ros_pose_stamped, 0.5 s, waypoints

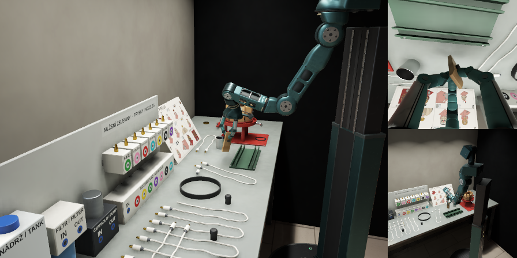R 432 -245 134, 18 -6 -98, 80 60 11, 6, tips 0 -6 150, 17 10 152, -7 4 148. Base. Camera 926 1255 637, -20 -94 -29, -98 21 -1
pose: {position: {x: 0.4319, y: -0.2454, z: 0.1338}, orientation: {x: 0.450, y: 0.888, z: 0.016, w: 0.094}}
gripper: {position: 0.0057}
thumb: {thumb_x: 0.0000, thumb_y: -0.0064, thumb_z: 0.1497}
index: {index_x: 0.0168, index_y: 0.0097, index_z: 0.1517}
middle: {middle_x: -0.0066, middle_y: 0.0038, middle_z: 0.1477}
base: {forward: 0.0000, left: 0.0000, turn_left: 0.000}

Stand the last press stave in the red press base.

pose: {position: {x: 0.4673, y: -0.3782, z: 0.1589}, orientation: {x: 0.781, y: 0.599, z: 0.053, w: 0.169}}
gripper: {position: 0.0025}
thumb: {thumb_x: 0.0000, thumb_y: 0.0082, thumb_z: 0.1406}
index: {index_x: -0.0093, index_y: -0.0054, index_z: 0.1356}
middle: {middle_x: 0.0090, middle_y: -0.0050, middle_z: 0.1366}
base: {forward: -0.0001, left: 0.0000, turn_left: 0.000}
